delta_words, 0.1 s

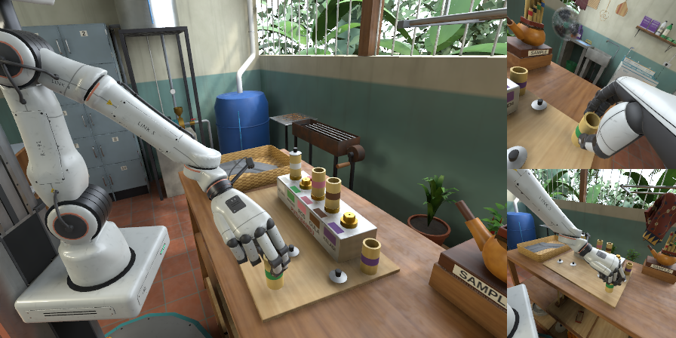R 10 463 487, 31 94 -12, 45 -25 -86, 35, tips 22 35 177, 34 93 178, 9 91 178, -14 58 83, -30 58 75. Base. Camera 568, -3 42 91, 100 7 0

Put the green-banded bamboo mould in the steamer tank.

R right 8 up 40 away 21 ccw 3 close 14t501516496i499494499m499492497r499501497l500501498 B500500500
